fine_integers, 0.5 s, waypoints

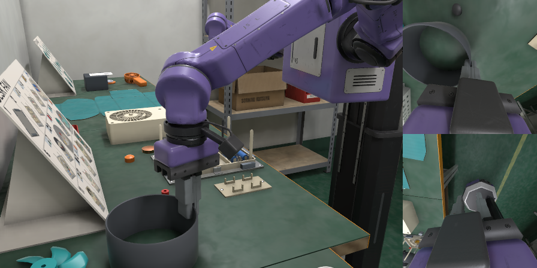R 312 -385 918, 0 0 -100, -85 -53 0, 31. L 541 458 859, 0 0 -100, -89 -46 0, 3. Base. Camera 606 964 1163, -16 -93 -32, -98 17 -1
31212,-38476,91796,-27435,15275,-24,3075,54118,45827,85876,26874,-16255,-23,306,0,0,0

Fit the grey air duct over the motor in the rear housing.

31192,-38465,91812,-27449,15276,-36,3075,52722,41681,92166,24474,-19671,-4,23,0,-1,0
